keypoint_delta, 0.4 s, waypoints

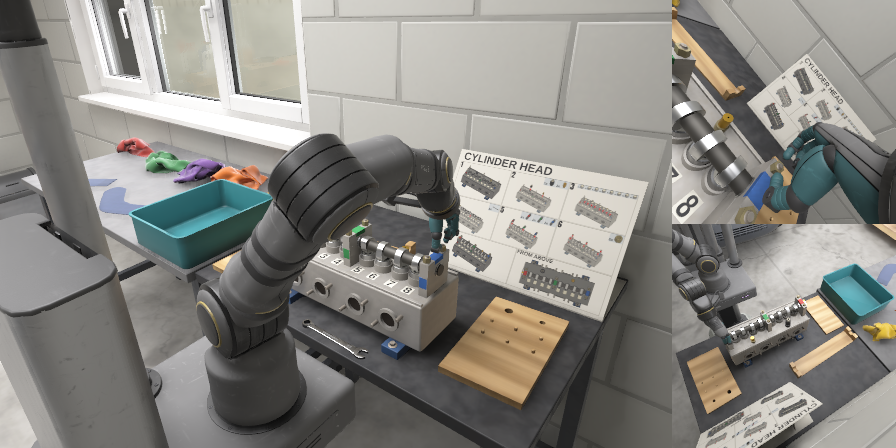R 181 450 794, 0 100 0, 58 0 81, 12, tips 14 21 90, 14 56 92, 5 37 62. Base. Camera 1433, -2 44 90, 100 5 0

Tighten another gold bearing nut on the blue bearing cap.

R500510501507499504495499495t500503500i501492500m500500500 B500500500
